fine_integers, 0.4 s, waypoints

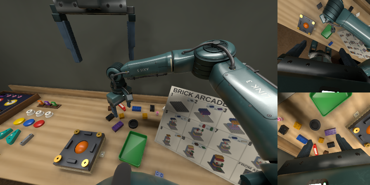R 462 25 992, -1 -1 -100, -66 75 0, 78. L 351 35 1293, 0 0 -100, 0 -100 0, 110. Base. Camera 116 -12 1352, 80 -11 -59, -14 -99 0
46210,2483,99217,11043,-29330,83,7797,35081,3462,129254,31409,21,2,11000,0,0,0

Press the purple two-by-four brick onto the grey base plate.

45898,6882,91205,11078,-29367,40,7797,35101,3480,129225,31402,21,-2,11000,-7,-3,0
